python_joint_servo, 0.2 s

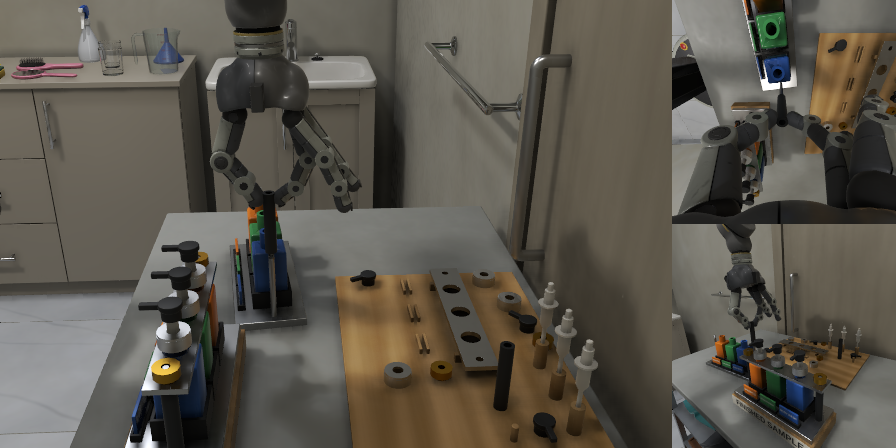R joints -21 20 13 112 -24 55 13, 480 255 199, 4 -2 -100, 98 22 3, 9, tips 0 -20 174, 30 107 171, 0 13 175, -30 95 176. Torso joints 832. Camera 748 -539 537, -20 89 -42, 98 22 0
arm.servo_j([-0.364, 0.350, 0.235, 1.961, -0.417, 0.963, 0.221])
arm.gripper.move(0.009)
arm.move_thumb(0.000, -0.020, 0.174)
arm.move_index(0.030, 0.107, 0.171)
arm.move_middle(0.000, 0.013, 0.175)
arm.move_ring(-0.030, 0.095, 0.176)
torso.move(0.832)

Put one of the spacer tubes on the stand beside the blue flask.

arm.servo_j([-0.346, 0.390, 0.257, 1.976, -0.431, 0.905, 0.265])
arm.gripper.move(0.000)
arm.move_thumb(0.000, -0.008, 0.170)
arm.move_index(0.030, 0.108, 0.170)
arm.move_middle(0.000, -0.004, 0.168)
